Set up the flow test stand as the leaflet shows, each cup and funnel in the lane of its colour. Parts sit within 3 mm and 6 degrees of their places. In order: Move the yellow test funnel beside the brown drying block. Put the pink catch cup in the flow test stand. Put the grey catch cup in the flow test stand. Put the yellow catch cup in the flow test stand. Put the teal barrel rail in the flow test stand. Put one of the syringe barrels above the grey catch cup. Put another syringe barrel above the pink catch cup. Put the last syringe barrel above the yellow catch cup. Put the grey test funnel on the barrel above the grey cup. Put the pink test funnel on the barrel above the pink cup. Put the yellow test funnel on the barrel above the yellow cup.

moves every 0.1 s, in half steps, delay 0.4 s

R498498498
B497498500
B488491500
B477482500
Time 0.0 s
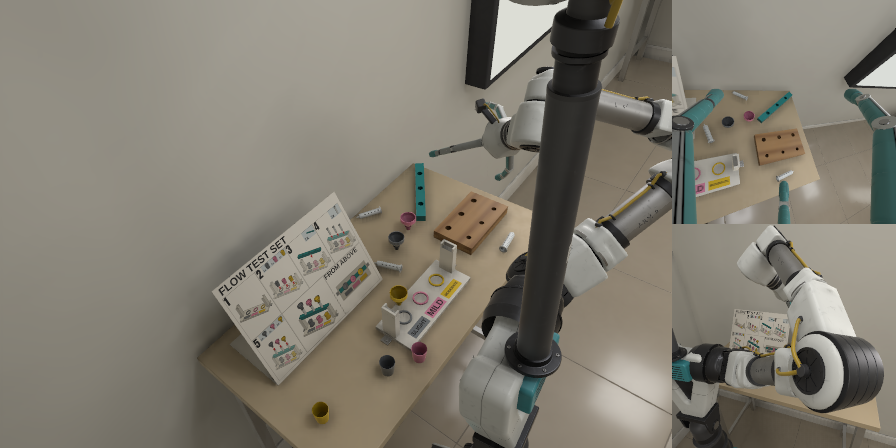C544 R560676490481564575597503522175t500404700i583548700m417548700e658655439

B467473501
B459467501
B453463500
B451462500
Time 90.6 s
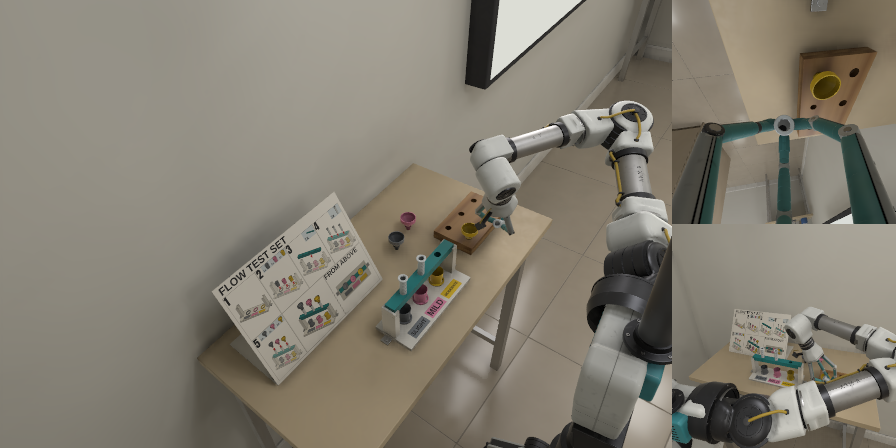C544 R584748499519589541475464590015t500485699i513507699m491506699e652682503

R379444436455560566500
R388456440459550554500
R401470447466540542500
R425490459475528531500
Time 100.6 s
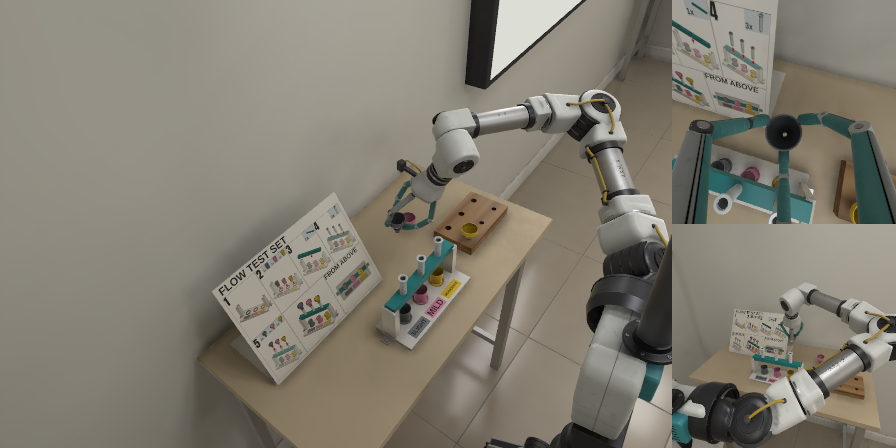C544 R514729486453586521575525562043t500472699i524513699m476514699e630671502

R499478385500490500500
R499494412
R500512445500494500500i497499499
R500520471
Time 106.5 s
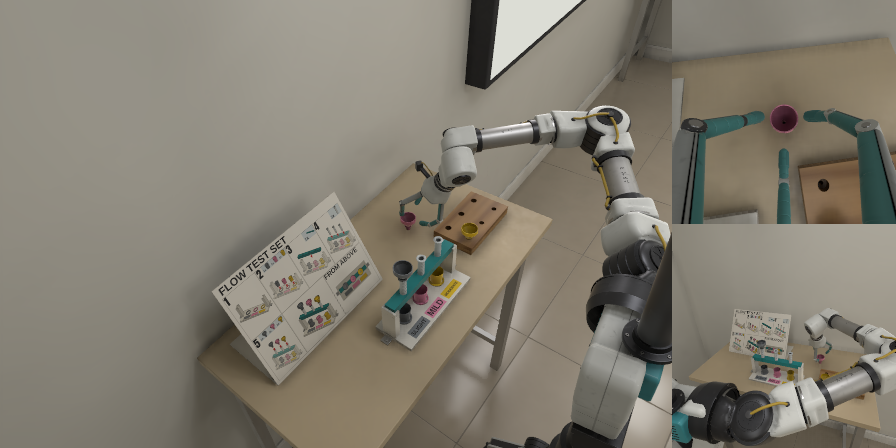C544 R530760526466586538593526525061t500463699i532518700m468518700e642686506

R479546520
R484534515
R490524508
R495514503
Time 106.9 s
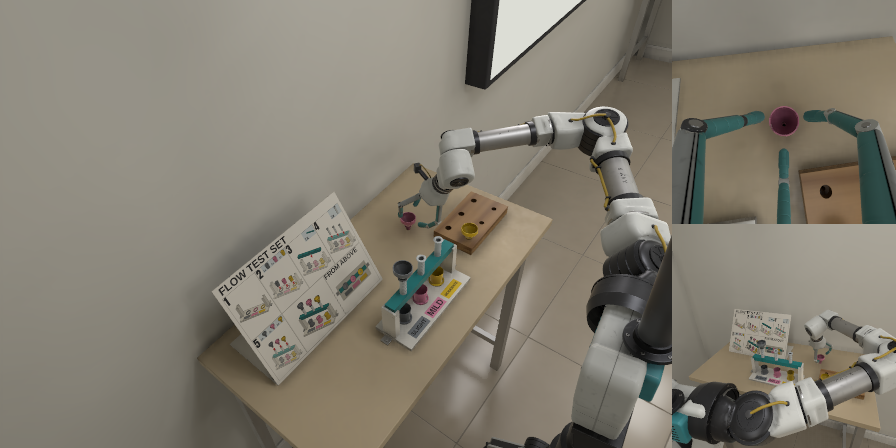C544 R528763527466586538593526525061t500463699i532518700m468518700e641687506

hold
hold
hold
Rt500502500i497499500m503499500
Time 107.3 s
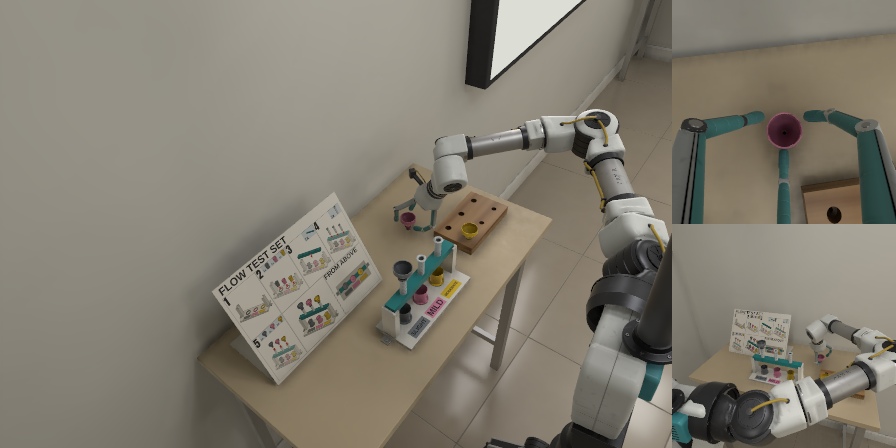C544 R526770530466586538593526525061t500463699i532518700m468518700e638689507

Rt500505500i495497500m505498500
hold
R500496498t500505500i495497500m504497500
Rt500505500i495497500m504497500
Rt500505500i495497500m504497500
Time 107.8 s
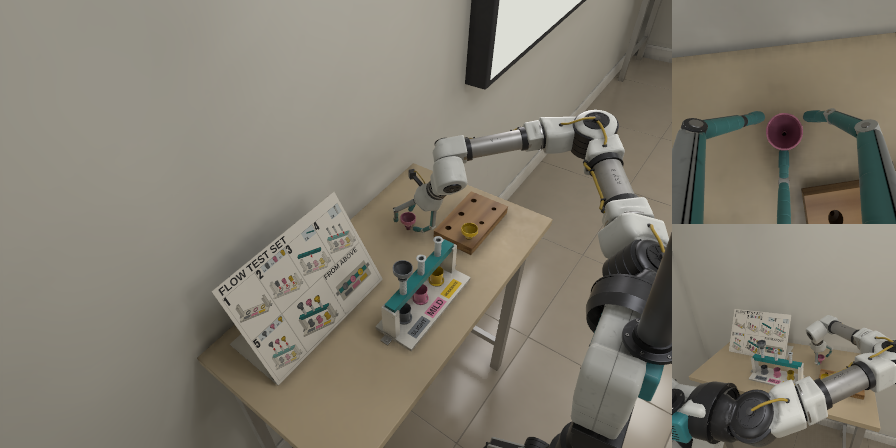C544 R526770531466586538593526525058t500464699i531518700m469518700e637689507

Rt500505500i495497500m505497500
Rt500501500i497498499m503499499
R501494496
R501482496
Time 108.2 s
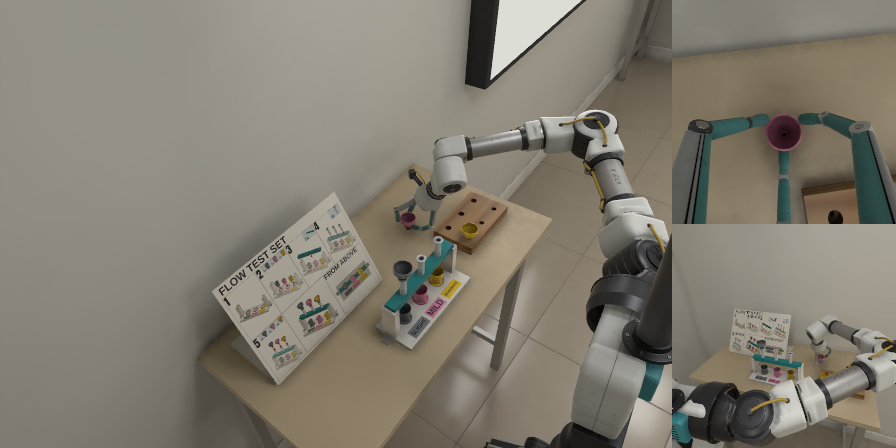C544 R526770531466586538593526525045t500471699i524514700m475514700e637689507

R501462496i498499499
R501434496t500502499e507480495
R499410494m502499500e510474494
R500390473500494498500e512468492
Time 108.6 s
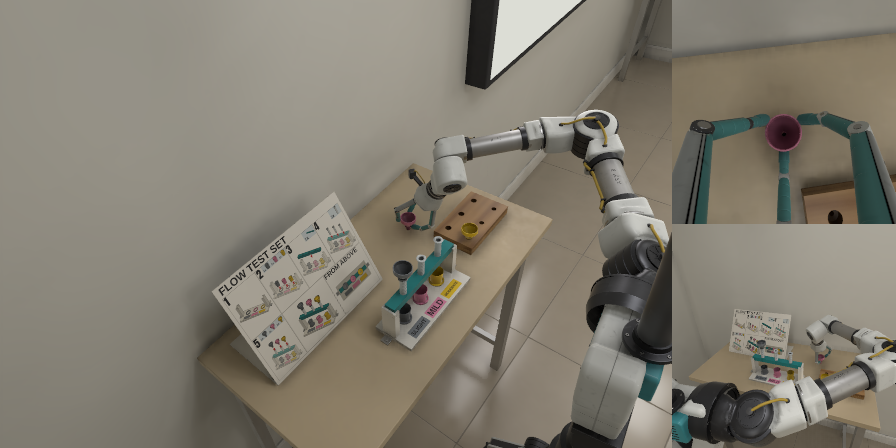C544 R526770531466586538593526525043t500472700i524513700m476514699e637689507

R499382449500490498500t500501500i497499500m502498500e514464491
R501386414500484498500
R503396388500480498500m502498499
R505410370498476498500
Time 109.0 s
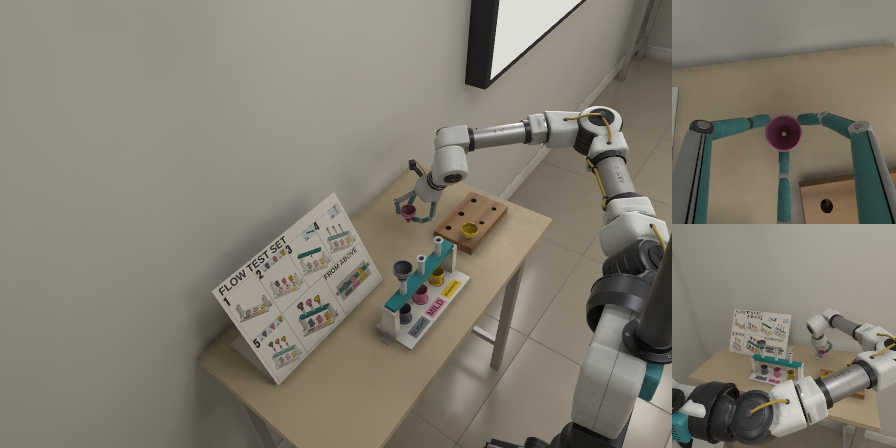C544 R526760530466586538593526525043t500472699i524513699m476514700e639686506

R504420362498476498500
R505426358498474498500
R504430355500474500500e492462488
R504432353500474500500e489460487
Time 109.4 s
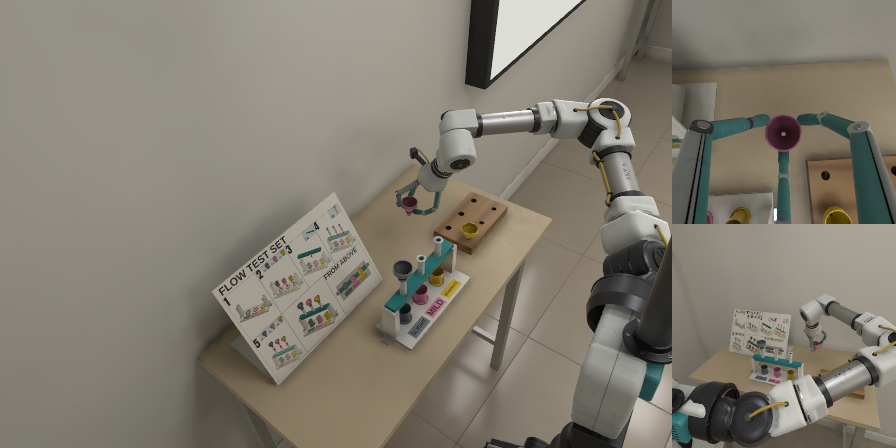C544 R526742517463586535591525534043t500472699i523513700m475514700e640680505

R504436353500474500500e481454483
R503440357500476500500i498499499
R504446366500478500500m503499500
R504458382498484500500
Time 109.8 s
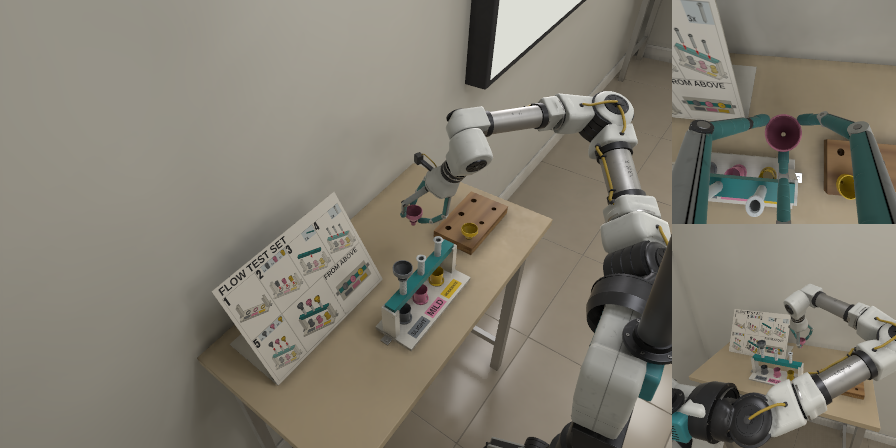C544 R526730494459586530585525546043t500472699i523513700m475514699e639675503

R504474398498488500500
R501496431498492500500
R501514459500494500500m502499499
R500516480
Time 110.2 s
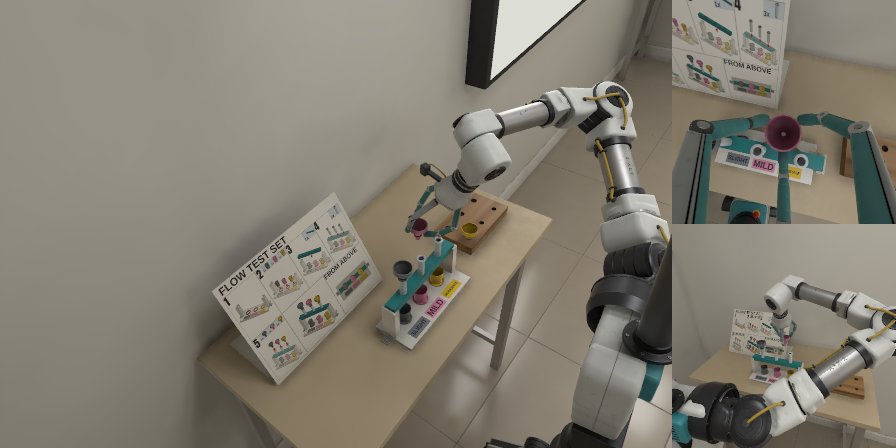C544 R526721471455586524578525557043t500472699i523513699m475514700e634666500

hold
hold
hold
R500498498
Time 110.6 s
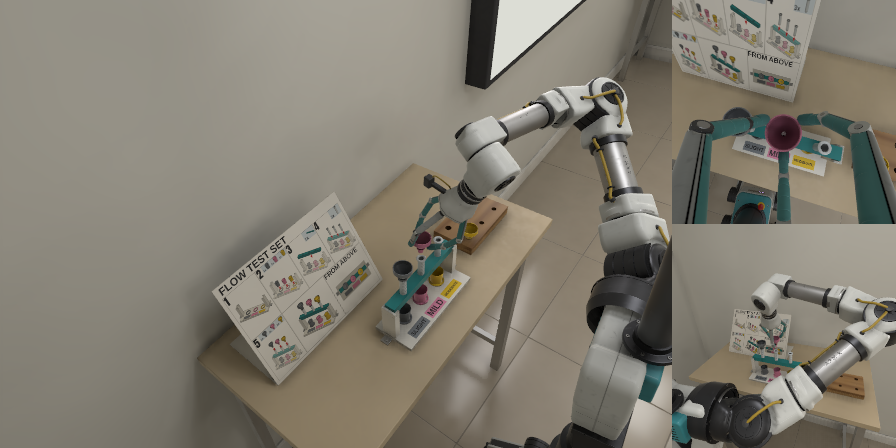C544 R526720460454586522576525561043t500472699i523513699m475514700e629662498

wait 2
R500506500497500497500
R499516504495500493500e505508505
R499520504
R500520502
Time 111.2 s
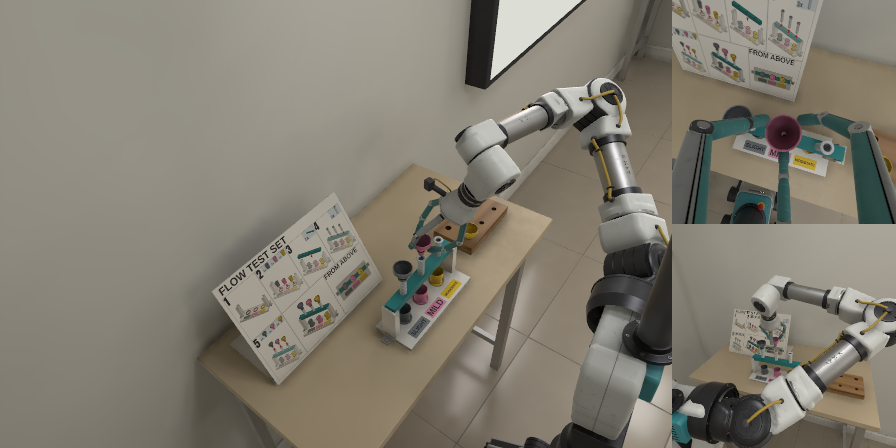C544 R527721460454586522575525561043t500472699i523513699m475514699e629662498

R501518496
R501518496
R501520496
R500518498
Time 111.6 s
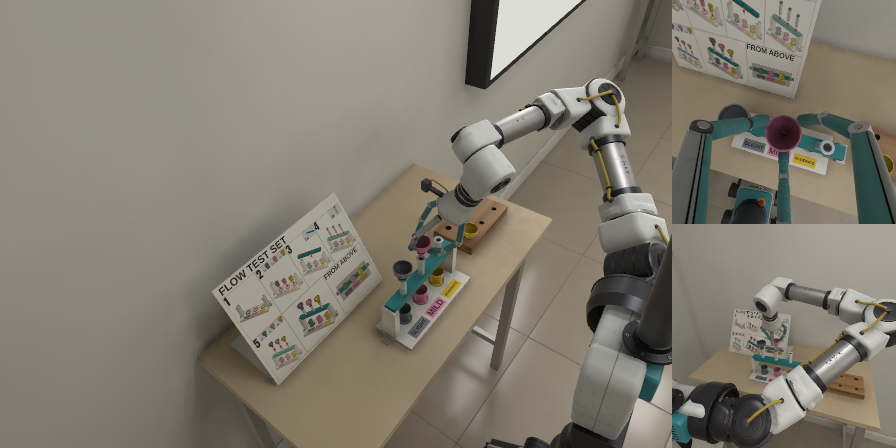C544 R526724460456588520576524560043t500472699i523513699m475514699e629663499

R501514496
hold
hold
hold
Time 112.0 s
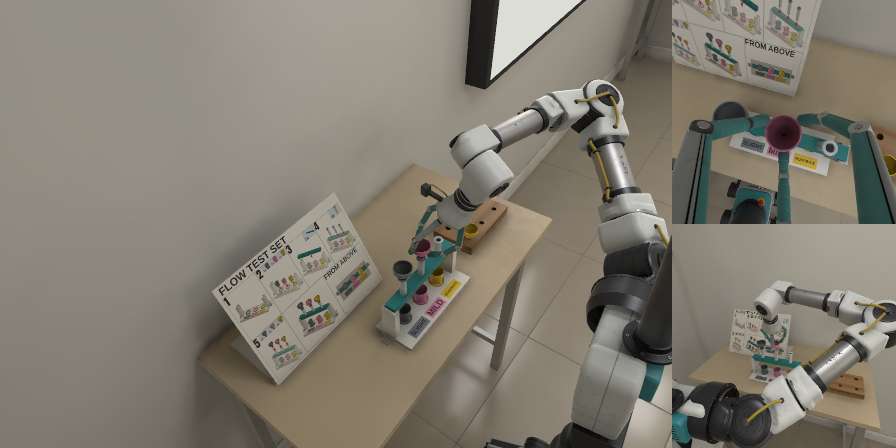C544 R527727460457588520576524560043t500472699i523513699m475514699e628664499

hold
R500498498t500501500i499499500m501499500
R500500498t500499500i500500501m500500501
R500498498i501501500m499501500
Rt500498500i501501500m499501500
R501494496t500498500i502501499m498501499
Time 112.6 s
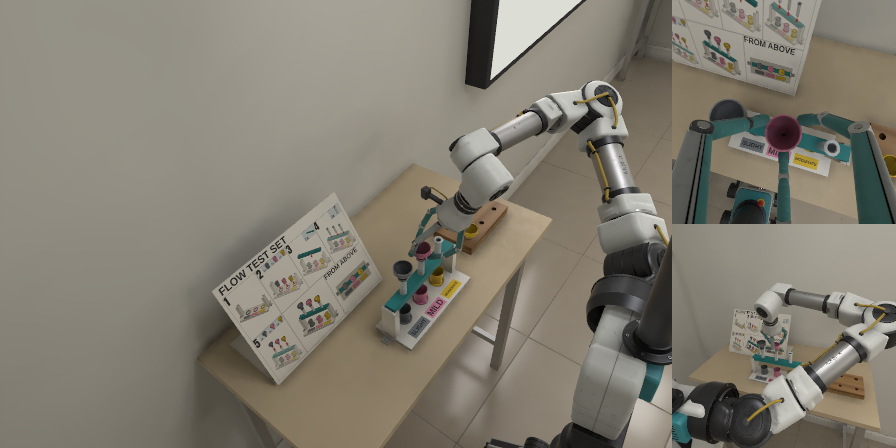C544 R527729460457588520576524560043t500472699i523513699m475514699e628665500

R503490495t500494500i506503500m495503500
R508478490t500494500i507504500m494503500
R516462483m496503500
R525434481t500498500
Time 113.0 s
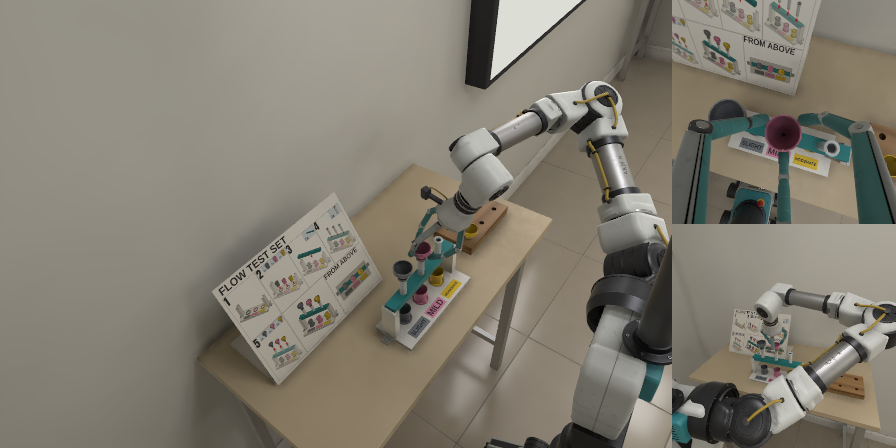C544 R527729461457588520576524560046t500470699i525514700m474515700e628665500

R534418487500504500500e533480489
R554442522498512500500e564502498
R578486563498522498500
R596530593498530498500
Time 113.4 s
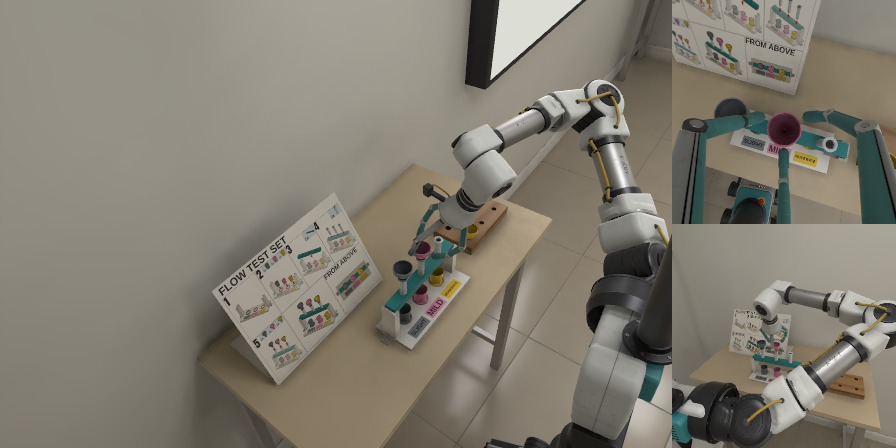C544 R528725459457588520576524560060t500464699i531518700m469518699e629664499

R603554605498534498500
R602566605500538498500
R600570602500540498500
R598574602502542498500e604596495
